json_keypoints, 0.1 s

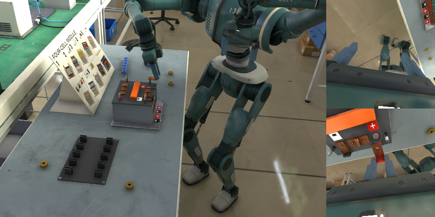R 446 -33 174, -20 21 -96, -72 -70 0, 21. L 328 257 330, 0 0 -100, 0 -100 0, 110. Base. Camera 1216 875 824, -55 -61 -57, -76 65 4
{"right": {"points": [470.3, -57.2, 289.3, 461.0, -18.3, 174.3, 431.7, -46.9, 174.3]}, "left": {"points": [328.3, 256.6, 449.9, 328.4, 191.6, 329.9, 328.3, 321.6, 329.9]}, "base": [0.0, 0.0, 0.000]}

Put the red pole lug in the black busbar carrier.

{"right": {"points": [475.4, -60.6, 287.3, 457.4, -28.3, 172.7, 442.9, -42.2, 172.8]}}
